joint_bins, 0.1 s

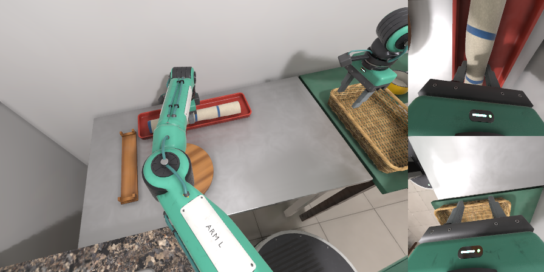R joints 113 51 -103 113 -75 89 -22, 526 -236 999, 0 0 -100, 99 -13 0, 60. L joints 86 19 -94 44 91 -84 -74, 800 223 828, -1 0 -100, 99 -16 -1, 41. Torso joints 548. Camera 274 323 1477, 53 -15 -84, -37 -93 -7

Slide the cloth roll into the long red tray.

128 128 128 128 128 128 128 138 128 128 128 128 128 128 128 74 128
